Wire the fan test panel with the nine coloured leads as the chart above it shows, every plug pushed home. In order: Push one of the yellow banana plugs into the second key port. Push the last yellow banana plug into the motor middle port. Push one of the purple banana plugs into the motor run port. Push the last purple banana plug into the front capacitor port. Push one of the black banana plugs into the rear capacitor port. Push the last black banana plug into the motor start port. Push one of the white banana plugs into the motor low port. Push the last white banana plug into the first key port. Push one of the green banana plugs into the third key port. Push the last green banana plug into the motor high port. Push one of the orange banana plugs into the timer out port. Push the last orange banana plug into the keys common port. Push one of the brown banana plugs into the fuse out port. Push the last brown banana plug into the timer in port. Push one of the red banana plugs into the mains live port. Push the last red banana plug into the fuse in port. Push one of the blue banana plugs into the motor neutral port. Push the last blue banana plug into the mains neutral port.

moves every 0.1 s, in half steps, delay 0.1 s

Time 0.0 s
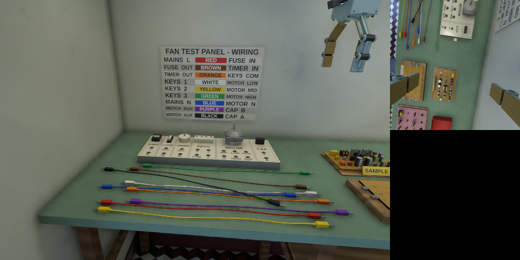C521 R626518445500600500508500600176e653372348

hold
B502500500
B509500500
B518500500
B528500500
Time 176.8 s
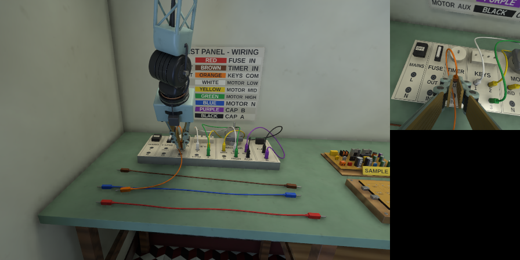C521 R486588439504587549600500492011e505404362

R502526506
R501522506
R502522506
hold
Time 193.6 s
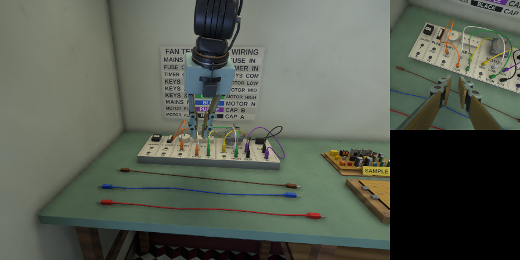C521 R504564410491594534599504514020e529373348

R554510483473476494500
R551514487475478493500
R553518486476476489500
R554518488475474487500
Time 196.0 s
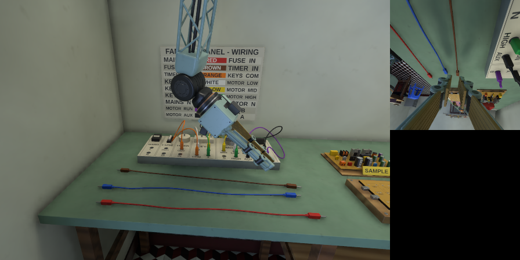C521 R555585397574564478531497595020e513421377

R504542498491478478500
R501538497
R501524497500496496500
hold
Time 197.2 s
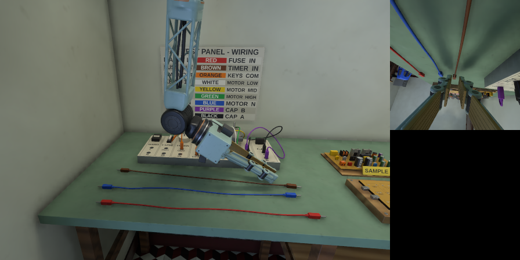C521 R559594396586550485517500599020e504439380

R561510489
R548518490
R526524495
R508518499
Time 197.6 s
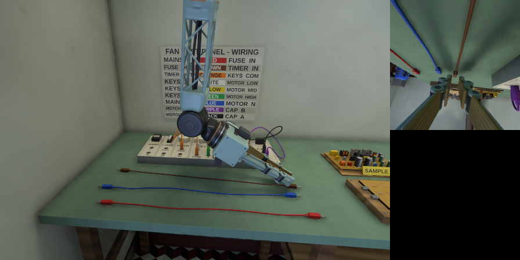C521 R571596394585550486516500599020e511439384

R500512500
R500510500
hold
hold
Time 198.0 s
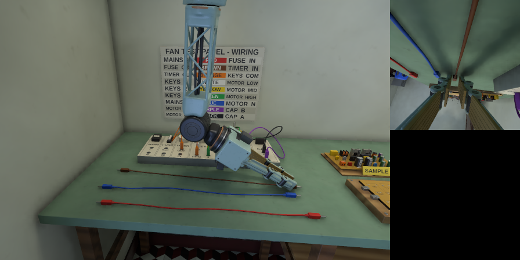C521 R572599394586549486517500599020e511442385

R500504500501500502490
R500504500501500502490
R500504500501500502490
R499504503500500500484
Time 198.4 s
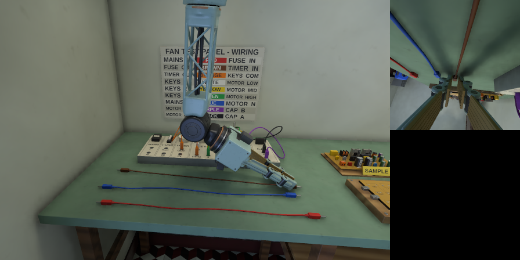C521 R572599394586550486517500599012e511442385

hold
hold
hold
R500502500
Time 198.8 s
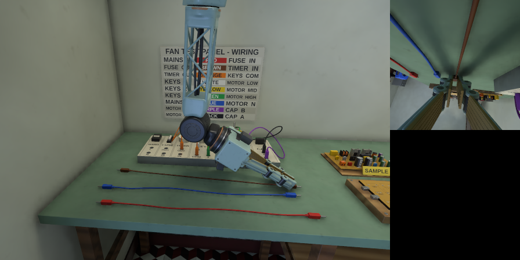C521 R572599394586549485517500599011e511442385

hold
hold
R498486501
R496468502502502504500
R492450501505510511500
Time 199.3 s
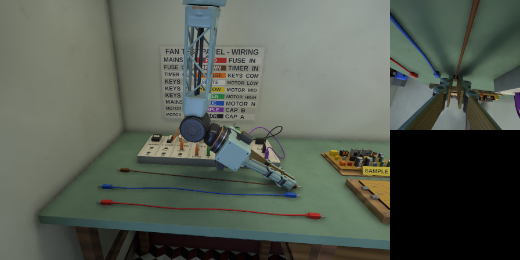C521 R572599394586549486516500599011e511441385

R486444502509520520500
R478444505509526527500
R474446505510528528500
R472450506510528528500
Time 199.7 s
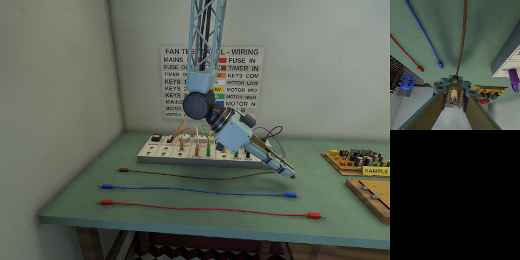C521 R569588395578560481527497596011e518424381

R470452506512528528500
R466456508513528529500
R463460510513528531500
R460464513513526531500
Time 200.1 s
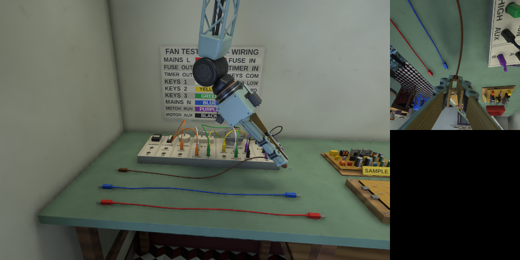C521 R563578395560575474545495589011e529405376

R457468516513526531500
R451474519513526531500
R450478521513526531500
R447482523513526531500
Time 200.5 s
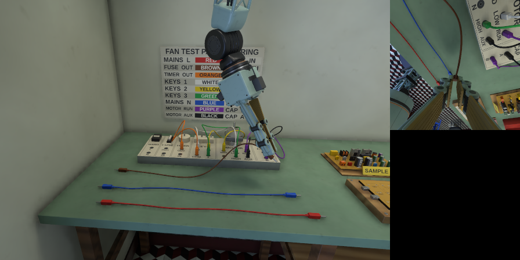C521 R554571398539588473560497580011e539392370

R445486524515526530500
R443488525517526530500
R442490527517526530500
R438490529517526530500
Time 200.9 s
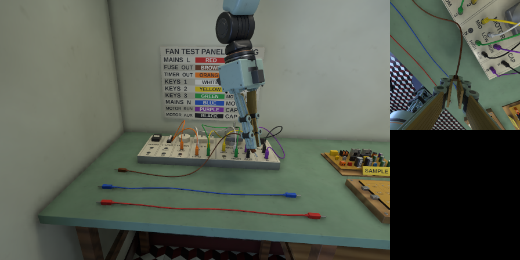C521 R543568403517596478573502568011e545384366

R436492530519526529500
R433490531520528526500
R432490534522528525500
R428490535523528523500
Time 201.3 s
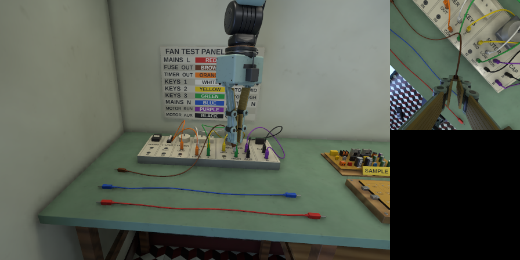C521 R530566408497599489584508554011e548379362

R424488537524530520500
R418486537526530515500
R415488541527528512500
R416488538527526508500
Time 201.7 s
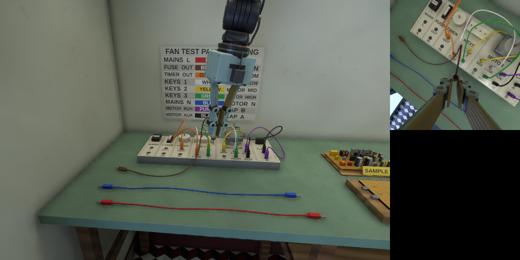C521 R514564415484598507592512537011e545376358

R419486539527524506500
R422486536523522503500
R424486537522520501500
R425484539521520498500
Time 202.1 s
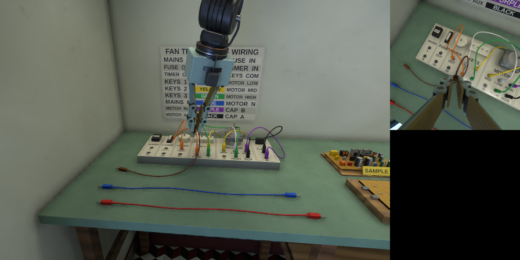C521 R498562422483595526597511523011e533376353

R419488539520520496500
R406492549522522495500
R402516555521526493500
R417550549519530488500
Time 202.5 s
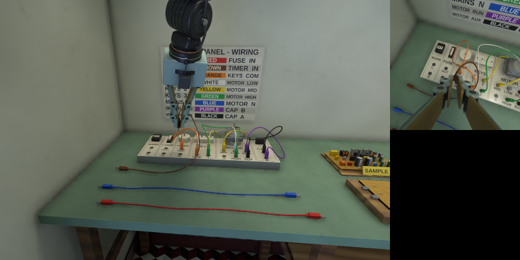C521 R482561430489591541599507510011e519379349

R444572546516524491500
R471588534510516493500
R490578526
R497558519
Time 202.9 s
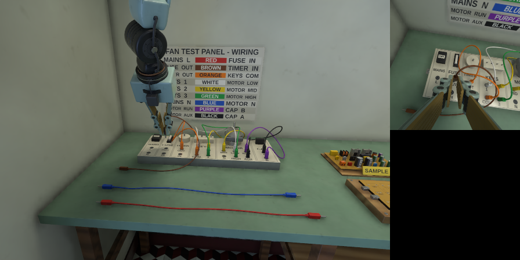C521 R470574438504587548600499493011e500396353

R499532509
hold
hold
hold
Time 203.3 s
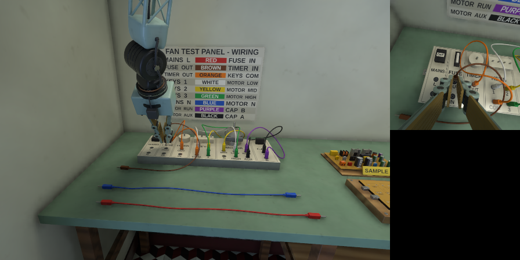C521 R470582440504587550600500493011e498403357

R500508500
R500514500
R500516500
R500516500
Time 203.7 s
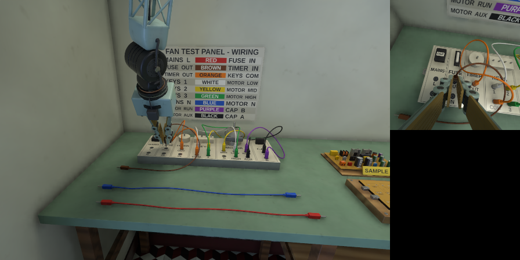C521 R470584440504587550600500493011e498404357

R500514500
R500516500
R500510500
hold
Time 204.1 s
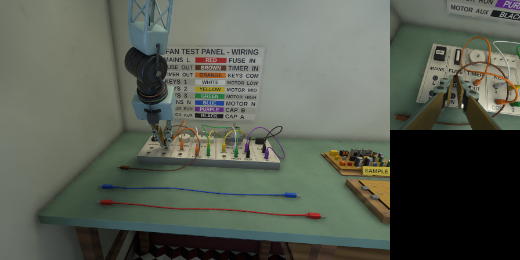C521 R470586440504586550600500493011e497406358

hold
hold
R501508502
R501514502
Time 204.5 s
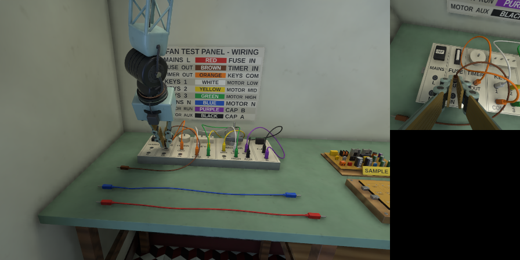C521 R470587440504587550600500493011e497407358

R502522504
R500526504
R501530506
R501530506
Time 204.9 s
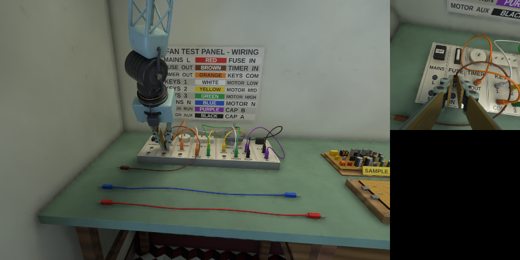C521 R470588440504586550600500493011e496408359

hold
hold
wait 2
R502516506
R502510504
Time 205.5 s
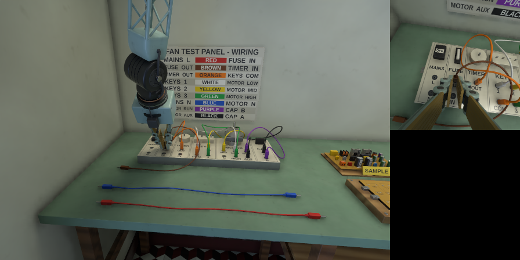C521 R470589440504586551600500492011e496409359

R501504502
R501500502
hold
hold
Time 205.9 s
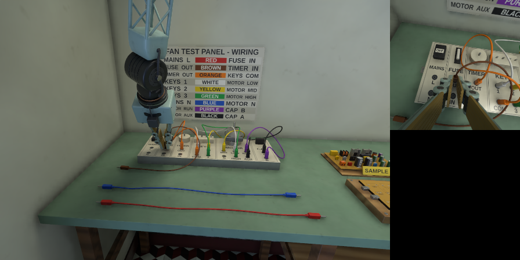C521 R470589440504586550600500493011e496408359

R502510504
R502520506
R501526506
R501530506
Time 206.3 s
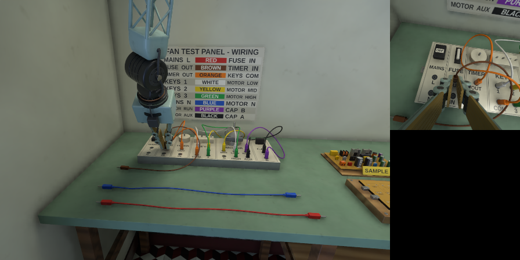C521 R470589440504586551600500493011e496409359

hold
R501530508
hold
hold
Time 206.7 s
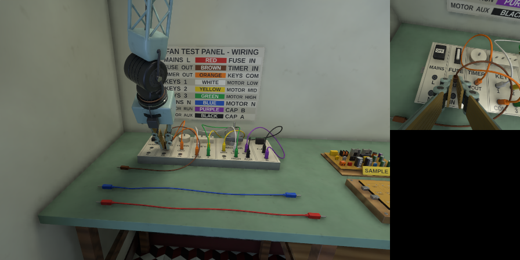C521 R470589440504586552600500492011e495409359

R502520506
R502512504
R502508504
R502506504
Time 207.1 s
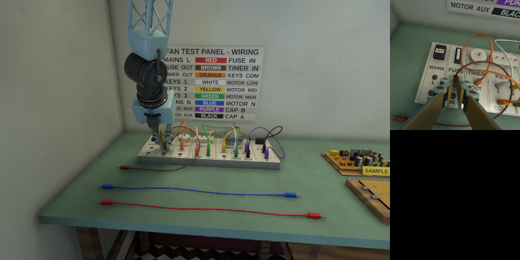C521 R470589440504586551600500492011e496409359

R501506502
hold
hold
R501506502498500501510
R501506502498500501509
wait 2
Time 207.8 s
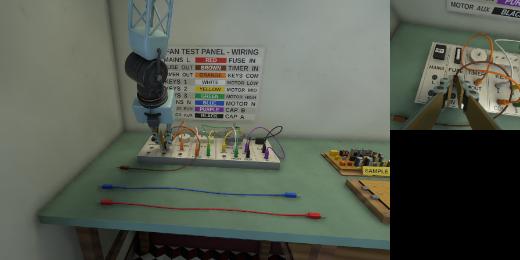C521 R470589440504586550600500493014e496408359

hold
hold
R500492496
R499478487
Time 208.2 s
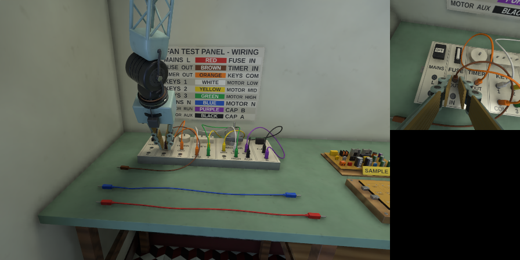C521 R470589440504587550600500493020e496409359

R498456475
R496438465
R496436465497504503500
R498450470490512513500
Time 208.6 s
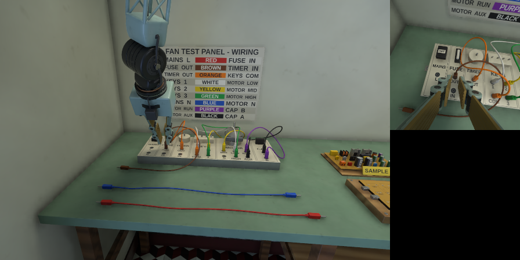C521 R469580435503586550600501493020e497401354

R500468480486518523500
R499472483484520529500
R499474483482520529500
R498476486482522529500
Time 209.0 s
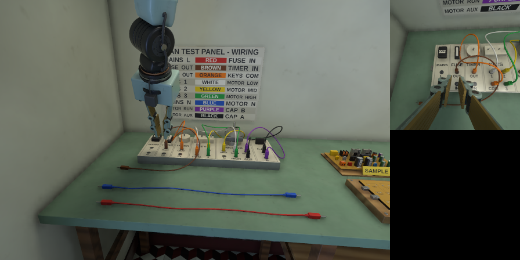C521 R469572430495590543597515480020e504391351

R498478486483522531500
R497480484483522531500
R496488480481522532500
R493496479480520530500
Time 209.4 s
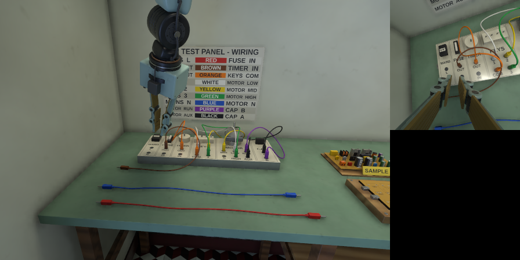C521 R468567427482592534587531462020e513385352

R491504478480520530500
R489512481478520529500
R489520485478520529500
R492522486478522529500
